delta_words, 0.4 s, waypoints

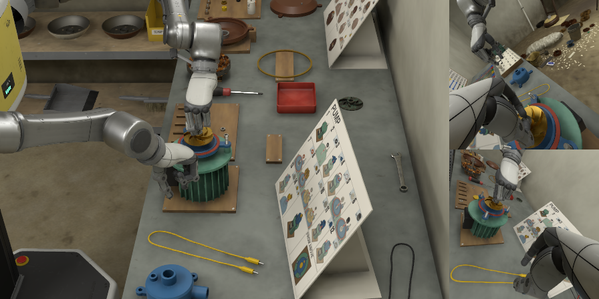R -147 1020 1253, 0 100 0, 76 0 65, 13, tips 15 30 134, 16 71 135, 7 47 81, -11 43 72. L -113 1060 1531, 1 100 1, 17 -1 99, 0, tips 18 -39 122, 19 -62 122, 7 -47 69, -11 -45 62. Base. Camera 1246, -2 59 81, 100 4 0

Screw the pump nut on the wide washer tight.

R right 2 down 1 tipaway 0 close 1t500500500i500500500m500500499r500500500 L right 2 down 1 cw 13 tipleft 1 open 1t500501500i500499500m500500501r500500501 B500500500
